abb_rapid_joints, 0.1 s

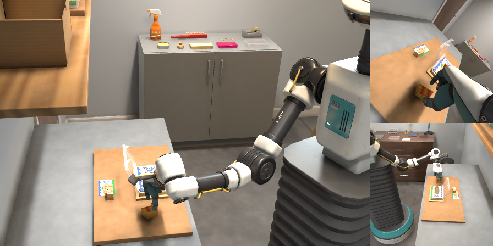R joints 38 -7 65 -44 -106 91, 534 -283 72, 0 -1 -100, -13 -99 1, 22, tips 15 21 125, 15 73 126, 7 43 74, -10 40 66, -22 39 59. Torso joints 395. Base. Camera 1057 676 952, -49 -73 -48, -84 54 4
MoveAbsJ [37.9,-6.7,65.1,-44.5,-105.9,90.6], vmax, fine, tool0;
g_MoveTo 22.2;
Set_thumb [15.0,20.9,124.8];
Set_index [14.8,73.0,125.8];
Set_middle [6.6,43.2,73.8];
Set_ring [-9.8,40.0,66.2];
Set_little [-21.5,38.8,59.3];
Set_torso [395.3];
Set_base [0.0,0.0,0.0];

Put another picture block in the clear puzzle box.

MoveAbsJ [37.0,-6.7,63.5,-44.1,-104.1,92.3], vmax, fine, tool0;
g_MoveTo 22.5;
Set_thumb [15.1,20.9,124.8];
Set_index [14.8,72.6,125.8];
Set_middle [6.6,43.3,74.0];
Set_ring [-9.9,40.0,65.9];
Set_little [-21.4,38.7,59.2];
Set_base [0.2,0.0,0.0];
